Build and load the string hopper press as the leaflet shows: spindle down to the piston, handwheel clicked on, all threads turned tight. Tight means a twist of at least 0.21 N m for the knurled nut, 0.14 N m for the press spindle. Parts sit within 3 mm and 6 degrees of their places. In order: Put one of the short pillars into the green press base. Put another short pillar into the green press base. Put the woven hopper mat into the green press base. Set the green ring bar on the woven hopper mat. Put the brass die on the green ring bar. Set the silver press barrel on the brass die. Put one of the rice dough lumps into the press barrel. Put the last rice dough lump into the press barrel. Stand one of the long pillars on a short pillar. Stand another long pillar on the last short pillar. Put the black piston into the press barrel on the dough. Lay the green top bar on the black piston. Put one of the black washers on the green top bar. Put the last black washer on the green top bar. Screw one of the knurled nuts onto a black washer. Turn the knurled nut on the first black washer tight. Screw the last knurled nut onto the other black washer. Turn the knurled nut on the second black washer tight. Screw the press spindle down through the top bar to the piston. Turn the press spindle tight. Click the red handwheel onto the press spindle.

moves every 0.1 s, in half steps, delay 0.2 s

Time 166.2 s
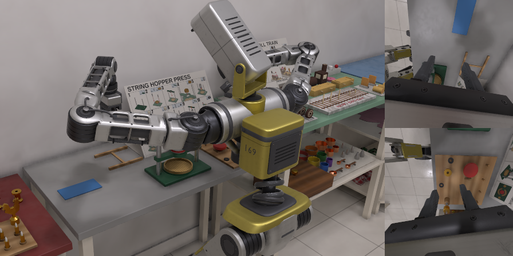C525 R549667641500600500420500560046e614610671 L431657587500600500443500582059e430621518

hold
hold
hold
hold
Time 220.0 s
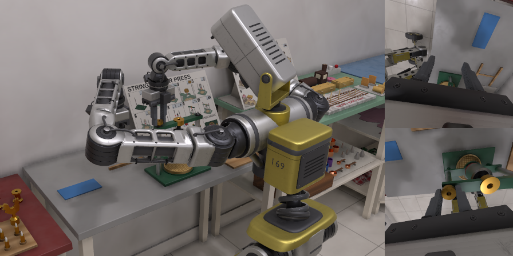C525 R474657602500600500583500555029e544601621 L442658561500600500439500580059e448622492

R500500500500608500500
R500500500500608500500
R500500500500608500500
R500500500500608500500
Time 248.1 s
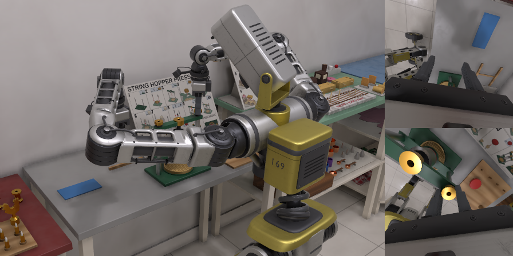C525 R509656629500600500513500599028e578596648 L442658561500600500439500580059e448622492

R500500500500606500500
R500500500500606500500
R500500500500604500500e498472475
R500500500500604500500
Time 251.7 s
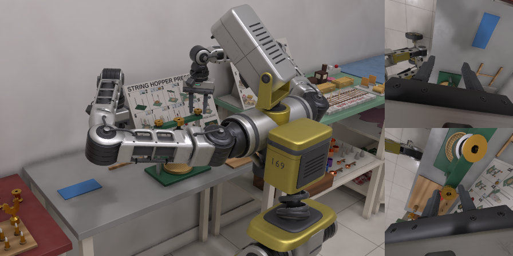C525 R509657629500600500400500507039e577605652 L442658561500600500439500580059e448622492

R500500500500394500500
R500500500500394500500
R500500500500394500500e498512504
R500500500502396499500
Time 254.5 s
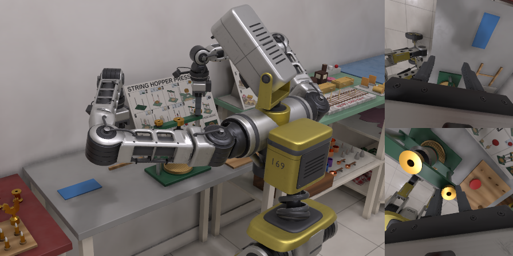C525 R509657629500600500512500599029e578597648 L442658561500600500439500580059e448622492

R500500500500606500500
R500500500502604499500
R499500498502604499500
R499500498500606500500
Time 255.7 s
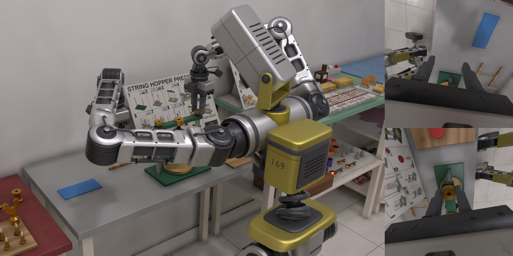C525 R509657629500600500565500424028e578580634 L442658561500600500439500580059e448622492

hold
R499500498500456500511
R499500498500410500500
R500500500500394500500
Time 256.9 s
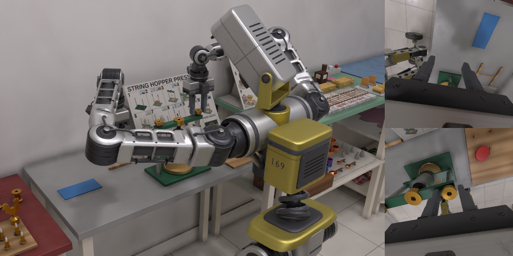C525 R509657629500600500576500565039e578591644 L442658561500600500439500580059e448622492

R501500502500396500500
R500502500500394500500
R499502498500394500500e498520511
R500500500500394500500
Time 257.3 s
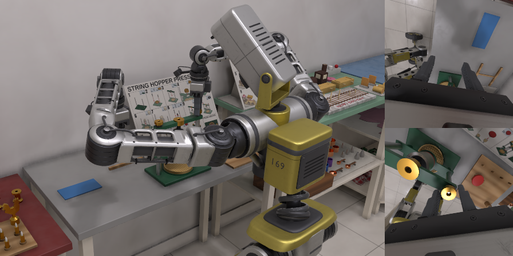C525 R509657629500600500507500600039e578596648 L442658561500600500439500580059e448622492

R500498500500394500500
R500500500500394500500
R500500500500394500500e497516507
R500500500500394500500
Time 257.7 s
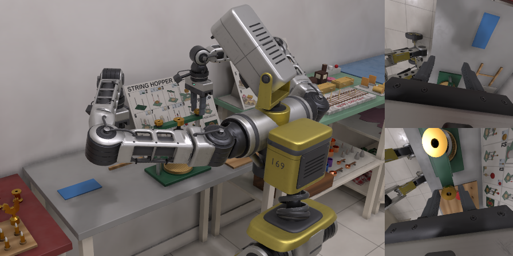C525 R509657629500600500434500575039e578601650 L442658561500600500439500580059e448622492

R500500500500396500500
R500502500500396500500
R500500500500394500500
R500500500500394500500e495512503
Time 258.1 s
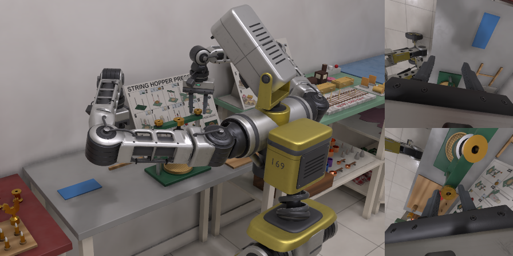C525 R509657629500600500400500496039e577606653 L442658561500600500439500580059e448622492

R500500500501394497500
R500500500502394499500
R500502500500394500500
R502500499500394500500
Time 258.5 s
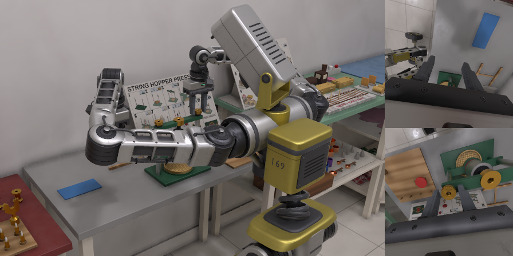C525 R509657629500600500433500426039e576610653 L442658561500600500439500580059e448622492

R500500500500402500500e497510502
R500500500500438500500
hold
hold
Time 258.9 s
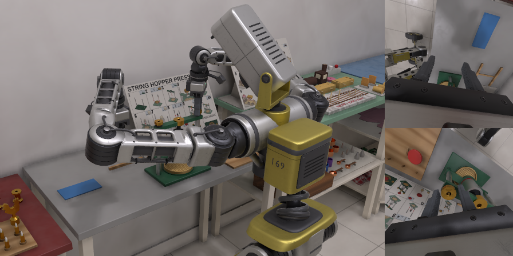C525 R509657629500600500493500400039e576612654 L442658561500600500439500580059e448622492

hold
R500500500500544500461
R500500500500588500500
R500500500500604500500
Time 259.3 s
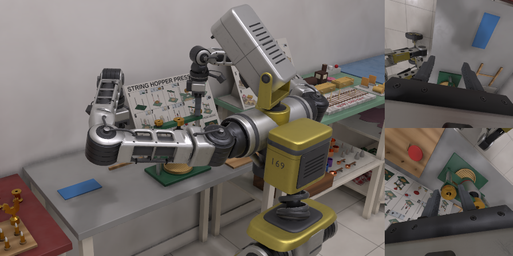C525 R509657629500600500490500400039e576613654 L442658561500600500439500580059e448622492

R500500500500606500500e503480493
R500500500500606500500
R500500500500606500500
R499500498500606500500
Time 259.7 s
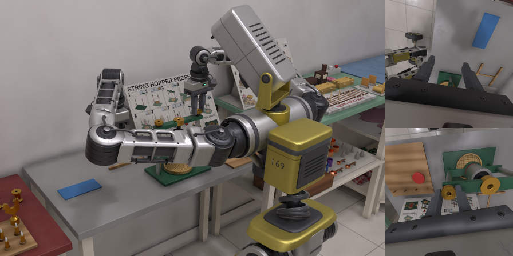C525 R509657629500600500423500436029e576610654 L442658561500600500439500580059e448622492

R499500498500606500500e503478493
R499500498500606500500
R499500498500606500500
R499500498500606500500
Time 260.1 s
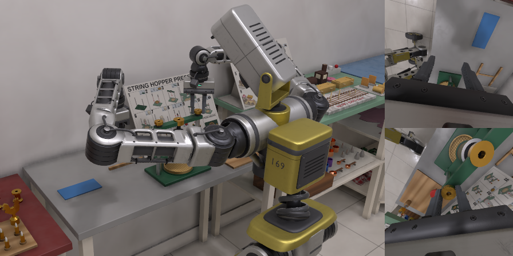C525 R509657629500600500400500510029e577606652 L442658561500600500439500580059e448622492

R499500498500606500500e503478491
R499500498500606500500
R499500498501604502500
R499500498501604502500
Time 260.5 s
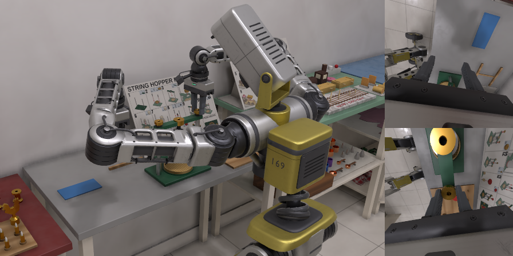C525 R509657629500600500437500578029e577602651 L442658561500600500439500580059e448622492

R497500499500606500500e503474486
R497500499500606500500
R497500499500606500500
R498500501501606502500
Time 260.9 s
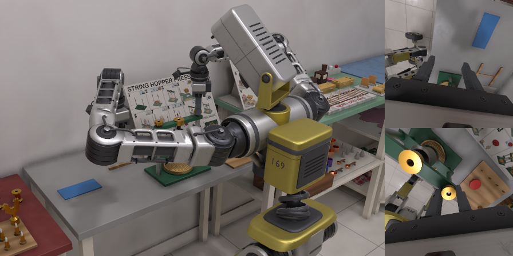C525 R509657629500600500511500599029e578597648 L442658561500600500439500580059e448622492

R498500501501606502500
R498500501500606500500e500472478
R498500501500606500500
R498500501500606500500
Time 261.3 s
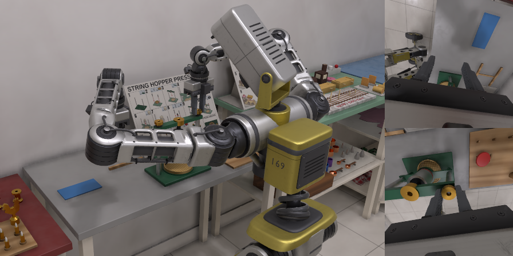C525 R509657629500600500584500554029e578591644 L442658561500600500439500580059e448622492

R498500501500606500500
R498500501502606499500
R500500500502606499500
R500500500500606500500e495468467
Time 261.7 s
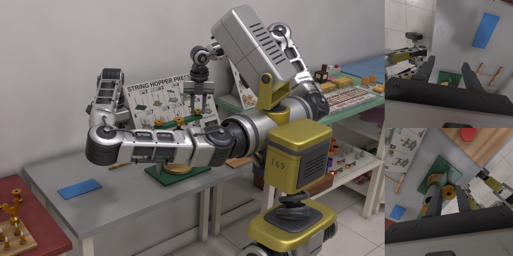C525 R509657629500600500597500478029e578585639 L442658561500600500439500580059e448622492

R500500500500598500500
R500500500500562500500
hold
hold
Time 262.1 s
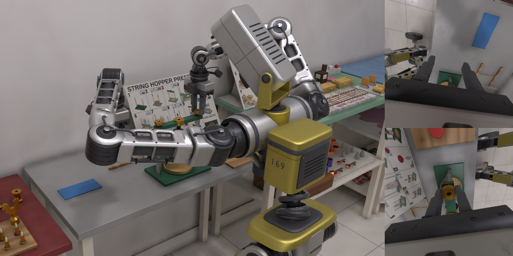C525 R509657629500600500565500424029e577580634 L442658561500600500439500580059e448622492

hold
R500500500500456500510
R500500500500412500500
R500500500500396500500
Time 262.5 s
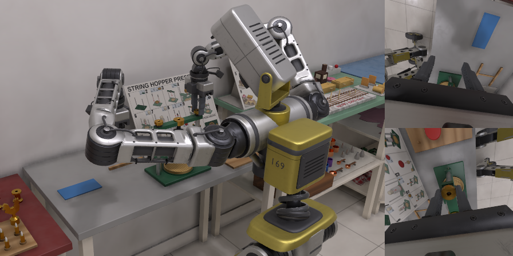C525 R509657629500600500565500424029e577580634 L442658561500600500439500580059e448622492

R500500500500396500500
R500500500500396500500
R500500500500394500500
R500500500500394500500
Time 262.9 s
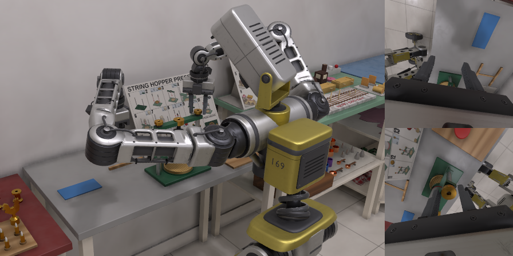C525 R509657629500600500600500491039e578585640 L442658561500600500439500580059e448622492

R500500500500396500500e501520516
R500500500500396500500
R500500500500396500500
R500502500500396500500
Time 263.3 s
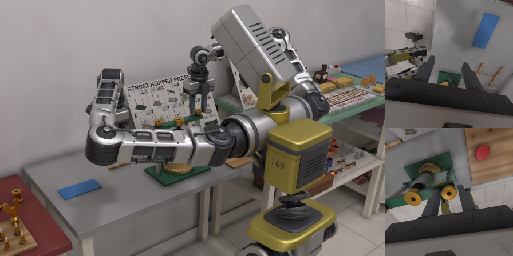C525 R509657629500600500570500572039e578592645 L442658561500600500439500580059e448622492

R500500500500394500500
R500500500500394500500e498520511
R498500501500396500500
R500500500500396500500
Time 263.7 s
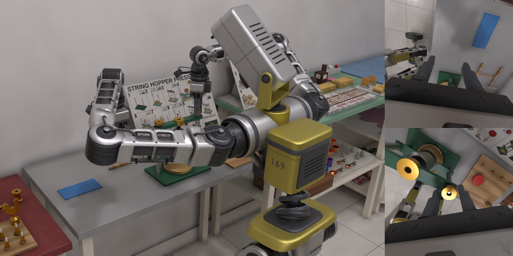C525 R509657629500600500508500600039e578597648 L442658561500600500439500580059e448622492

R500500500500396500500
R500502500500396500500
R500502500500394500500e497516507
R500500500500394500500
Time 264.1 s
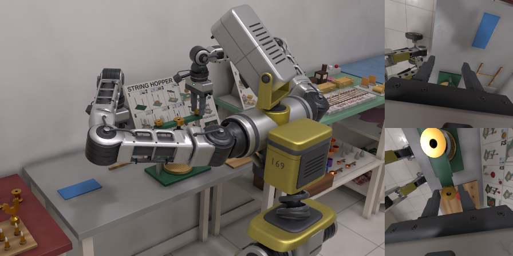C525 R509657629500600500428500570039e577603651 L442658561500600500439500580059e448622492

R502500499500396500500
R500500500500396500500
R500500500499394498500
R500500500502394499500e495512503
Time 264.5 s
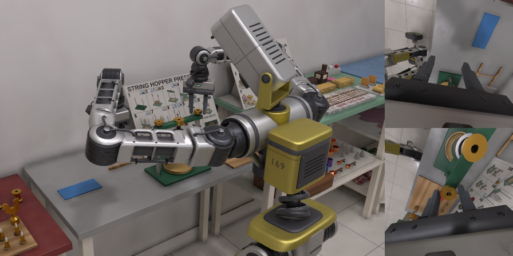C525 R509657629500600500400500508039e577606652 L442658561500600500439500580059e448622492

R500500500500396500500
R500500500500396500500
R500502500500396500500
R500500500500394500500
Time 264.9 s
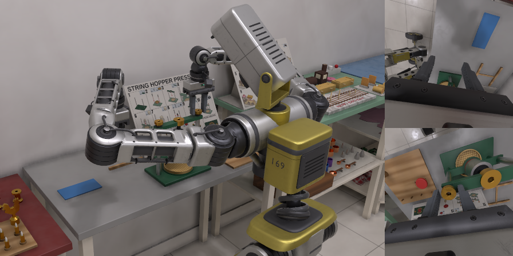C525 R509657629500600500430500428039e576610654 L442658561500600500439500580059e448622492

R500500500500402500500e496508500
R500500500502440499500
R500500500500478500500
R500500500500496500500
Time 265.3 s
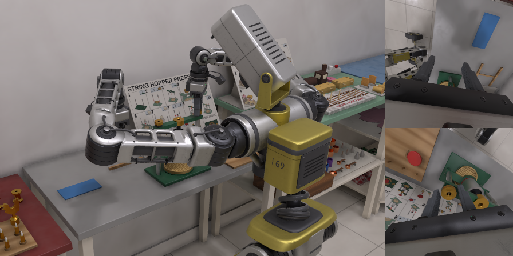C525 R509657629500600500486500401039e576613654 L442658561500600500439500580059e448622492

R500500500
R500500500500508500461
R500500500500546500500
R500500500500588500500
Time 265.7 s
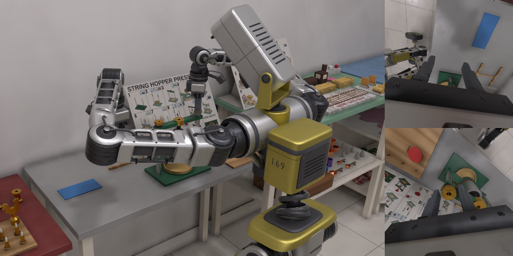C525 R509657629500600500490500401034e576613654 L442658561500600500439500580059e448622492

R500500500500608500500
R500500500500612500500e504480495
R500500500500612500500
R500500500500612500500
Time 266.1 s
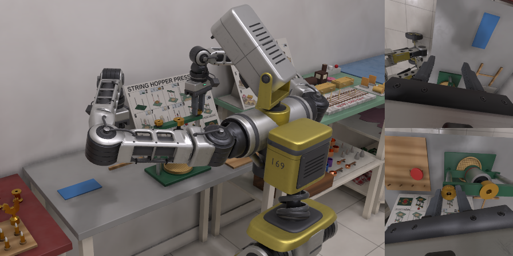C525 R509657629500600500432500426029e576611654 L442658561500600500439500580059e448622492

R499500498500610500500
R499500498500610500500e505478492
R499500498500612500500
R499500498500612500500
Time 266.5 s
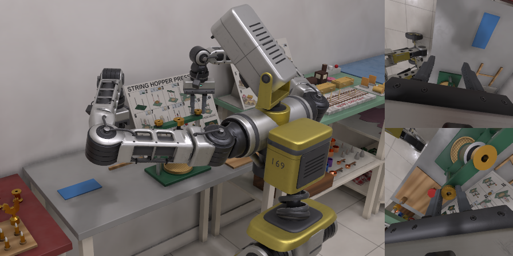C525 R509657629500600500400500500029e577607653 L442658561500600500439500580059e448622492

R499500498500610500500
R499500498500610500500e502476489
R499500498500612500500
R499500498500612500500
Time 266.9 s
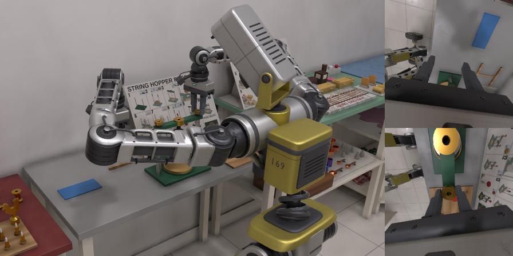C525 R509657629500600500433500574029e577603651 L442658561500600500439500580059e448622492

R499500498500612500500
R497500499500610500500e502472484
R497500499500610500500
R498500501502612499500
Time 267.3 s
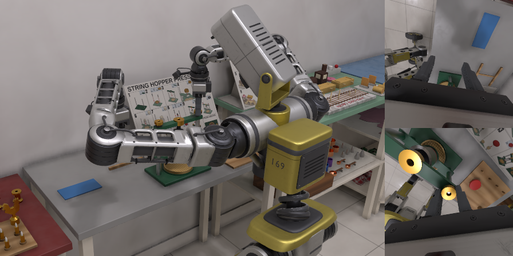C525 R509657629500600500520500598029e578596648 L442658561500600500439500580059e448622492

R498500501502612499500
R498500501501604502500
R498500501501566502500
R498500501500526500500
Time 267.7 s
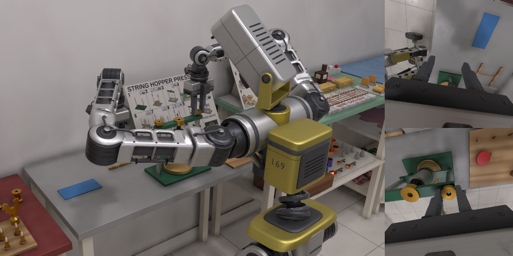C525 R509657629500600500580500560029e578593646 L442658561500600500439500580059e448622492

hold
hold
R499500498500518500500
R499500498500532500500
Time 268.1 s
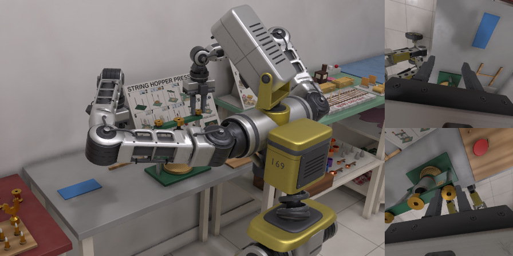C525 R509657629500600500590500543029e578591644 L442658561500600500439500580059e448622492

R499500498500524500500
R499500498500510500500
hold
hold
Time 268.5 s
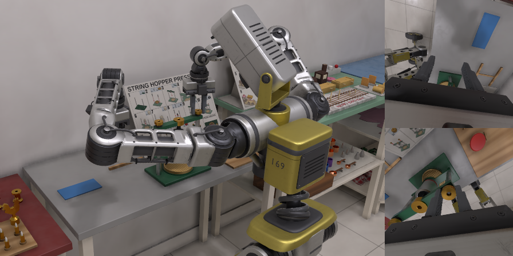C525 R509657629500600500596500529029e578590644 L442658561500600500439500580059e448622492

R500500500500516500500
R500500500500530500500e500486488
R500500500500524500500
hold
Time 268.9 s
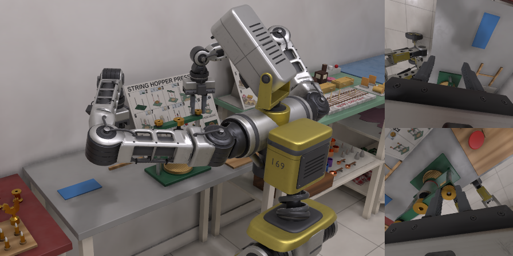C525 R509657629500600500598500521029e578589643 L442658561500600500439500580059e448622492

hold
R500500500500520500500
R500500500500534500500
R500500500500526500500
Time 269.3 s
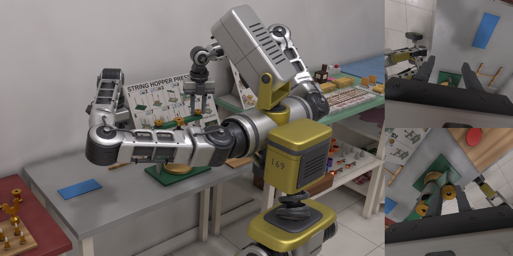C525 R509657629500600500599500513028e578588642 L442658561500600500439500580059e448622492

hold
hold
R500500500500502500522
hold
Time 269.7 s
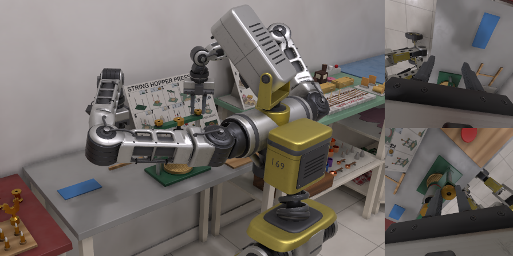C525 R509657629500600500600500499028e578587641 L442658561500600500439500580059e448622492

hold
hold
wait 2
R501472502
R508446505500492500500
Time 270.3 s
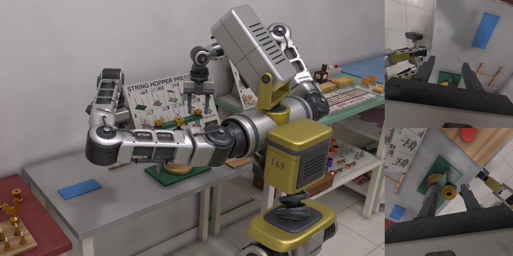C525 R509657629500600500600500498050e578587641 L442658561500600500439500580059e448622492

R535442518500470500500
R565458530500446500500
R581494540500434500500
R585528543500430500500
